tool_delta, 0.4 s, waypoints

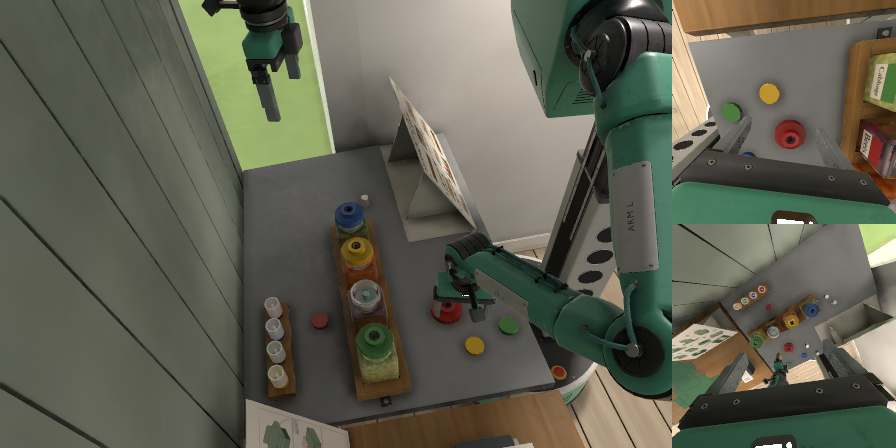R -146 449 691, 0 100 0, 23 0 97, 110. L 155 948 535, 0 100 -1, -99 0 14, 92. Base. Camera 1062, -10 75 65, 99 13 0

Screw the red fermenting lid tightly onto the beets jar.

R500500500 L434527555500500469500 B500500500
